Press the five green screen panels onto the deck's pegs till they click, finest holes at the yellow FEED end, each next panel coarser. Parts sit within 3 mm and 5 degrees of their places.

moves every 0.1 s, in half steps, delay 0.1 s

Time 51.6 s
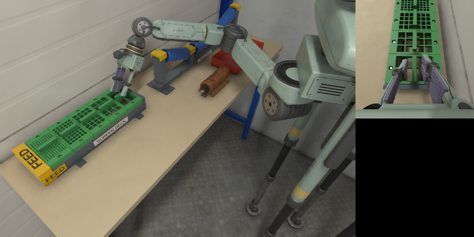C545 R444647435463580452420499561032e555615477

hold
R500480500
R502454498500500500540e498472498
R513426497500500500540e507456497
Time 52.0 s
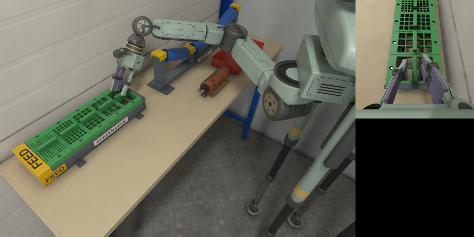C545 R444644435463580452420500561032e555614477

R528414492500500500540
R553420482500500500540
R574432477500500500540
R587446473498500500536
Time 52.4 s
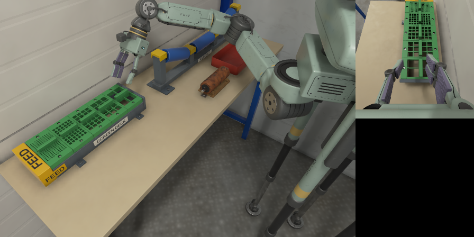C545 R453628432463580452421499561059e559605477

R585456473
R568470478
R550478484
R526490491
